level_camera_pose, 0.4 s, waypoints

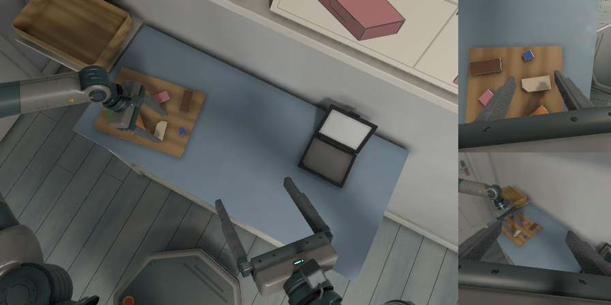R 50 634 88, -37 45 81, 93 17 33, 128. L -211 989 351, 42 90 -9, -20 0 -98, 77. Base. Camera 1045, 0 97 26, 100 0 0
R512659272463545581593517533128 L447747338542590491480500402077 B500500500

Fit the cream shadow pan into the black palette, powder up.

L447753338542590490479499402077
